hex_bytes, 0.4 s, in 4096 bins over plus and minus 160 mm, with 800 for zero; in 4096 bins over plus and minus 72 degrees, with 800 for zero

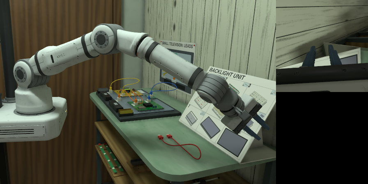R 390 299 747, 77 62 14, -62 78 -10, 31. Base. Camera 426, 1 24 97, 100 -2 0

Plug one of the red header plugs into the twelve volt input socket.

7E77ED8717F57FB7F0B84800800800
